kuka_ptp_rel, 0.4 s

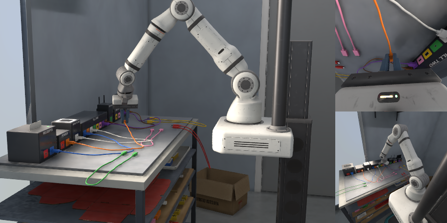R joints -5 36 109 -36 34 103, 597 -26 70, 14 -32 -94, 92 38 1, 10. Torso joints 546. Base. Camera -19 1758 434, 22 -96 -17, -97 -23 0

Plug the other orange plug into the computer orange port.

PTP_REL {A1 -2.28, A2 -5.95, A3 0.75, A4 3.56, A5 -0.44, A6 -17.87}
GRIP(0.0)
